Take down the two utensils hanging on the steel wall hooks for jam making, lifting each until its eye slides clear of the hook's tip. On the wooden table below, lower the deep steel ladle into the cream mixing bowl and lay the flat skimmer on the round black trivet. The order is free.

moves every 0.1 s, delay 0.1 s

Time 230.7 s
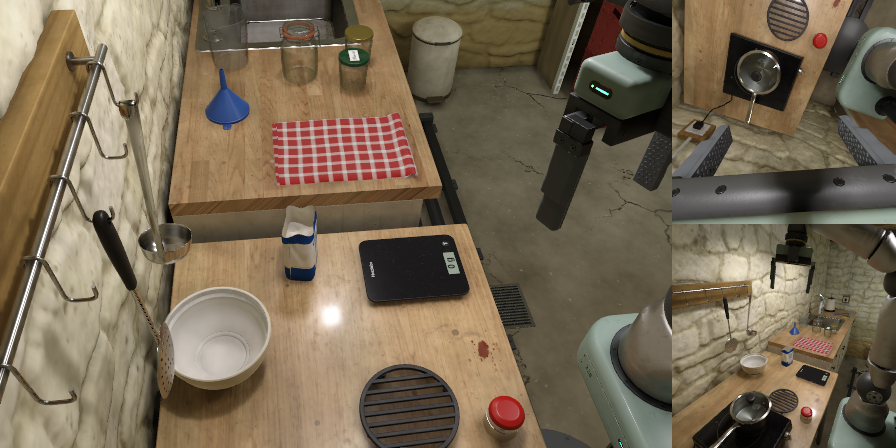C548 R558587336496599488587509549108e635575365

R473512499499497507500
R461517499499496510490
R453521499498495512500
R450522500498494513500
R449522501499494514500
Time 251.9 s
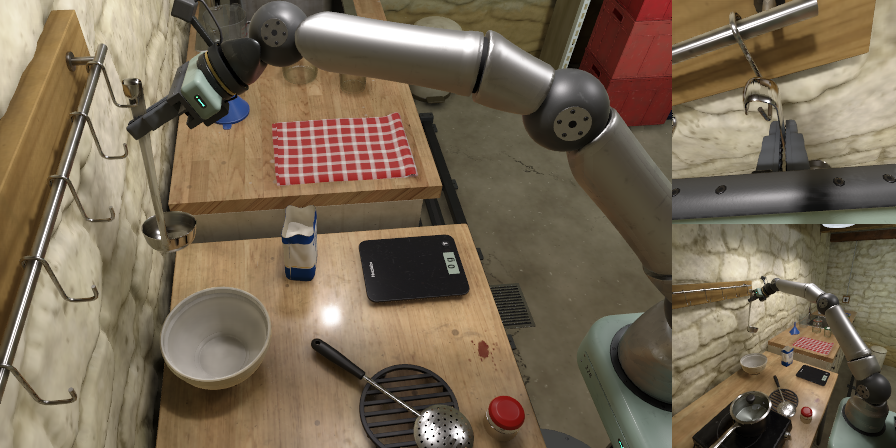C548 R437620400415549480490522597004e575604395

R518500501
R507501500
hold
hold
R500500500
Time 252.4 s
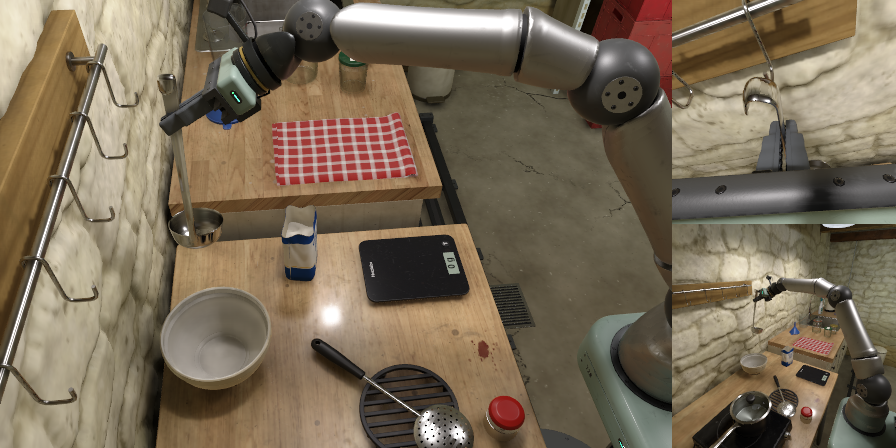C548 R446619401415549480490522597004e584597396

hold
R502503496502499501500
R503509490504498501500
R506517481507497502500
R509524473510495502500
R512529467513494502500
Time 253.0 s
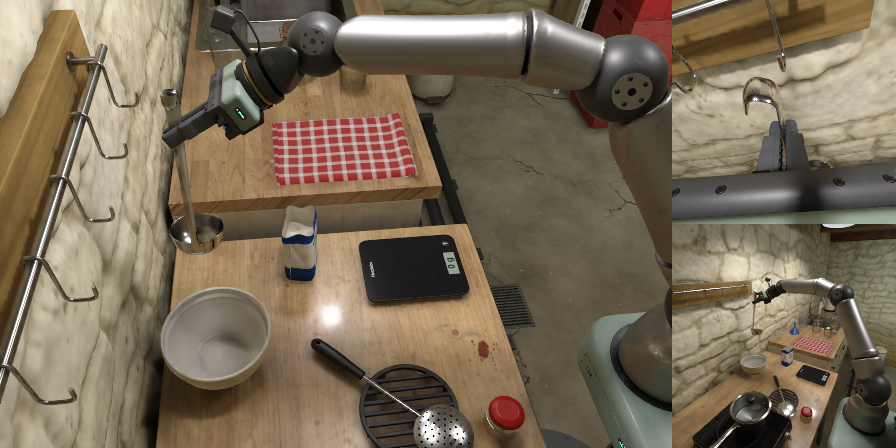C548 R447623396415548481486515598004e587595395

R512532464514493503500
R512533462514493503500
R512533464515493503500
R512533463515493503500
R511535465514493503500
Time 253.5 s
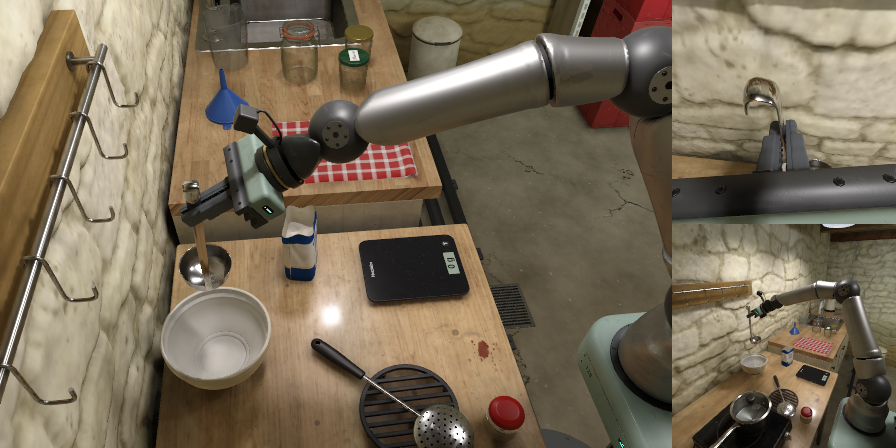C548 R454641377414548483474487596004e592590391

R510539471513493503500
R508543477513494503500
R505543484511495502500
R503540490508496501500
R502530497506497501500
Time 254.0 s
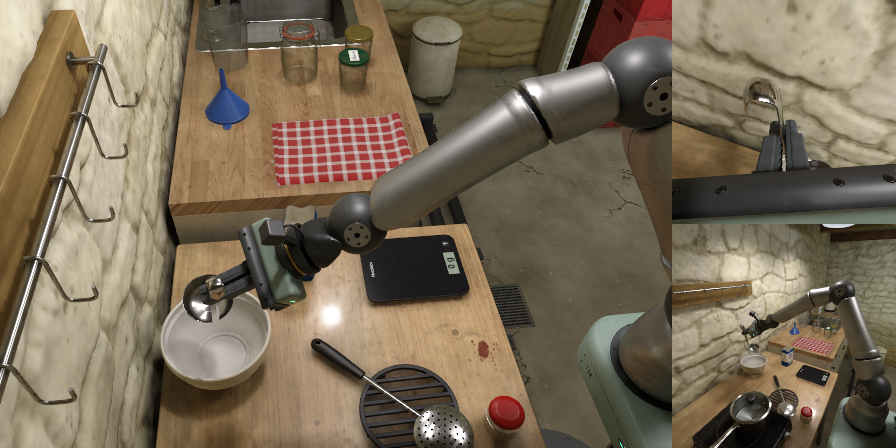C548 R459663362413547485465462585004e587592387

R500517499
R500508500
R500502500501500500500
hold
hold
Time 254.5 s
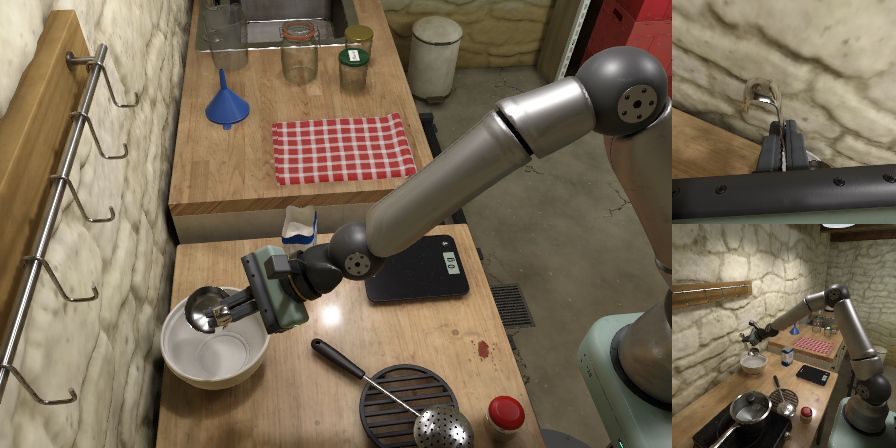C548 R459672361413547485463457582004e583595388

R501506501501500501500
R501514500502500501500
R501523498503500501500
R502530497503500502500
R502534496504500502500
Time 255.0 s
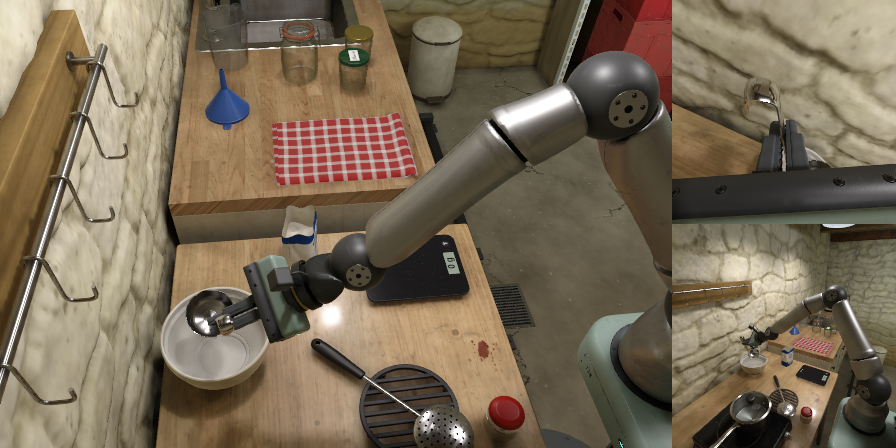C548 R459678361412546486463454581004e580597388

R502535497504501501500
R503534496503500501500e482517501
R503532497503500502500e483518503
R501525498503500502500e486515500
R501518496503500501500
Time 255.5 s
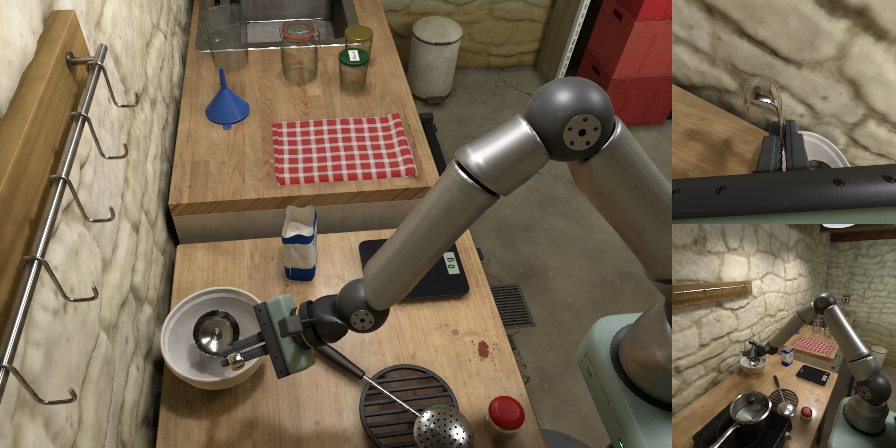C548 R460697359411544489465448578004e570606388

R501513498
R501511499502500501500
R501509498503500501500
R501507498
R501504499
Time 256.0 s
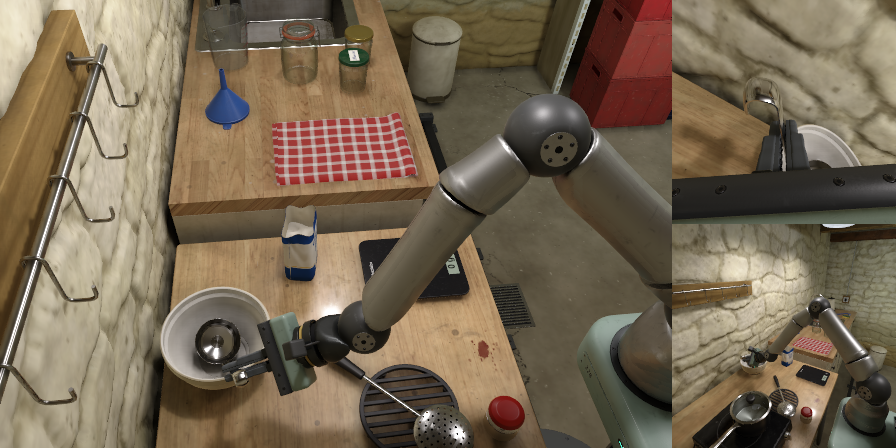C548 R461705357410543491466444576004e566610387

hold
hold
R500501500500500500500
hold
R500501500500500500537
hold
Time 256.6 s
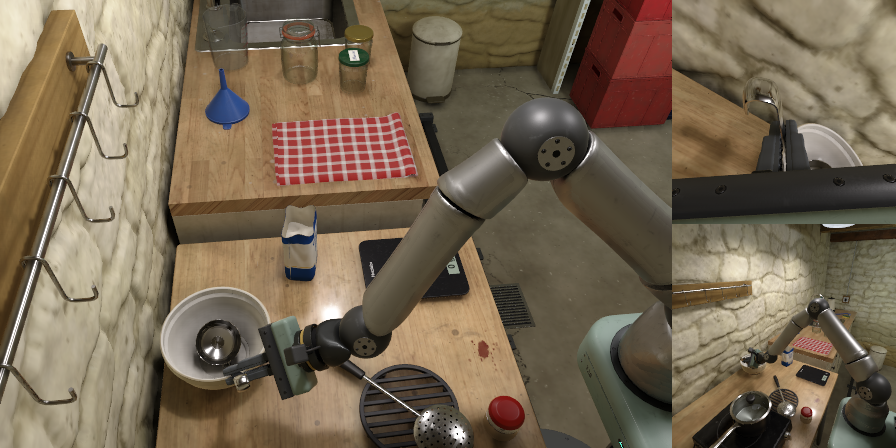C548 R461706357410542491466444575004e565611386

hold
hold
R501499500
R506497501
R512494501
R520490502
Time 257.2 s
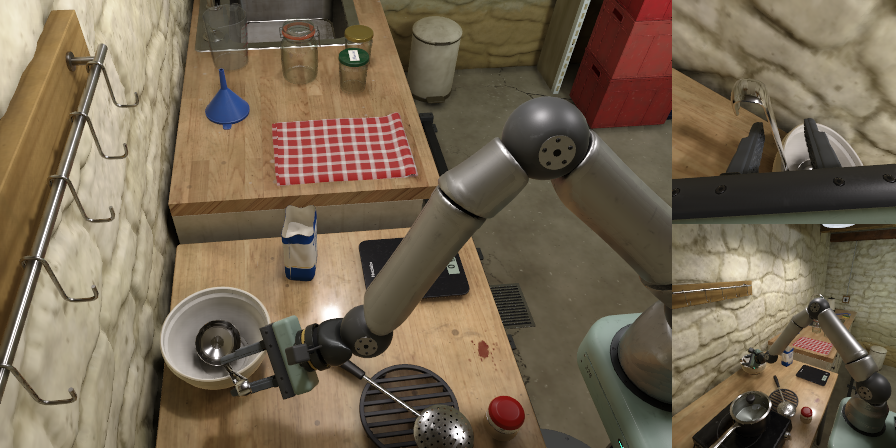C548 R462706357410542491466444575041e566610386

R527486503
R530481504499501499500
R529476503498501498500e529473499
R526467502497502497500e537469495
R522459503496504495500e544467488
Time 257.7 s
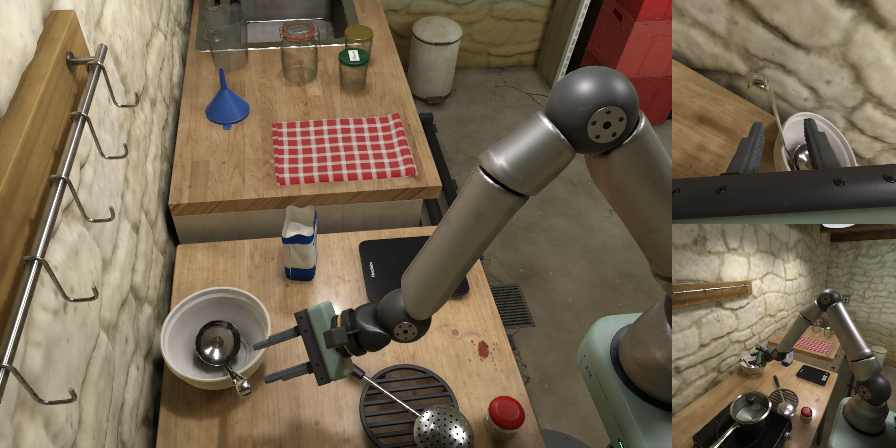C548 R476697359410544491466445577041e578598386

R519458501496504494500e545469484
R516462501496504495500
R511472502497503497500
R506483501498502498500
R502493500
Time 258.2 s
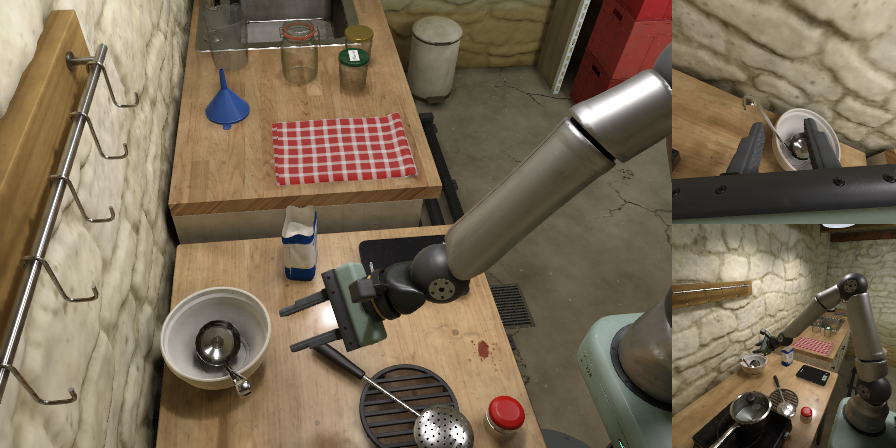C548 R487676360414550494467454582041e600584379

hold
R500500500
hold
hold
hold
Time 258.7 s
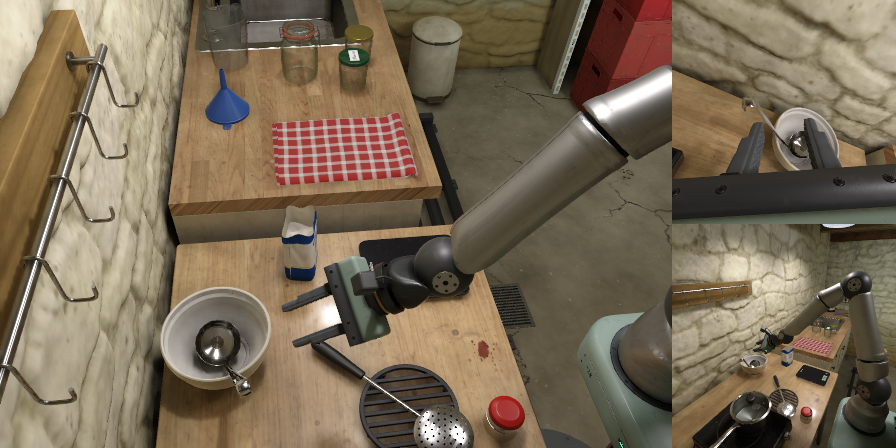C548 R487674360414551494468455583041e602583378

hold
hold
hold
hold
hold
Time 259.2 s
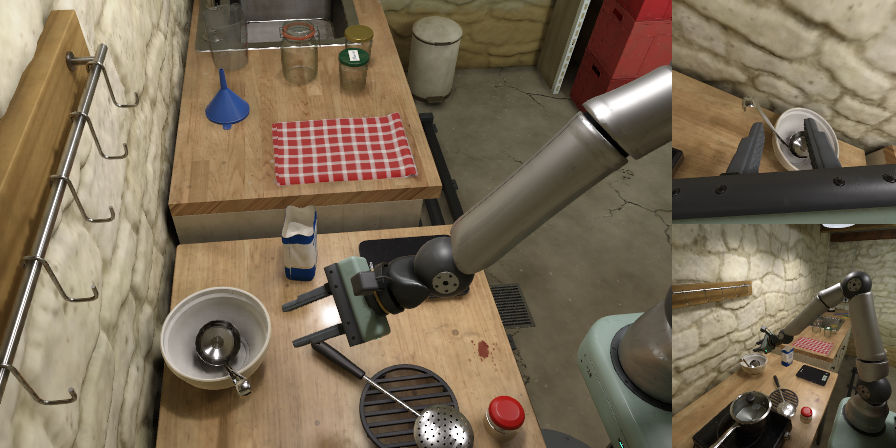C548 R487674360414551494468455583041e602583378

done
